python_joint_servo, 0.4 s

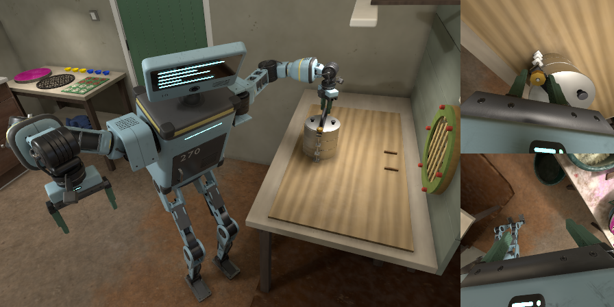R joints 24 122 17 94 124 -102 13, 379 -485 428, 0 0 -100, 0 -100 0, 110. L joints 108 118 -80 92 -87 94 -136, 189 718 205, 0 0 -100, 94 -34 0, 40. Torso joints 434. Base. Camera 1036 -499 973, -67 47 -58, 61 79 -7
right.servo_j([0.412, 2.136, 0.304, 1.645, 2.173, -1.783, 0.230])
right.gripper.move(0.110)
left.servo_j([1.879, 2.066, -1.399, 1.614, -1.516, 1.647, -2.367])
left.gripper.move(0.040)
torso.move(0.434)
base.move(0.000, 0.000, 0.000)

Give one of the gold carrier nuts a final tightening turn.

left.servo_j([1.871, 2.064, -1.365, 1.611, -1.512, 1.672, -2.365])
